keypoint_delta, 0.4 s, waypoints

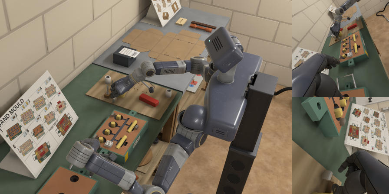R -85 1188 1531, -51 76 39, -61 0 -79, 18, tips 15 24 124, 15 70 125, 7 44 74, -10 40 66, -22 39 60. L -127 1046 934, 2 98 17, -7 17 -98, 96, tips 15 12 123, 21 -106 124, 4 -106 125, -13 -107 122, -28 -104 102. Base. Camera 2109, 4 61 79, 100 -7 0

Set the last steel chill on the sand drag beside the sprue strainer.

R500524500502501503496501496t500500500i500499500m500500500r500500500l500500500 L500500500 B499500500
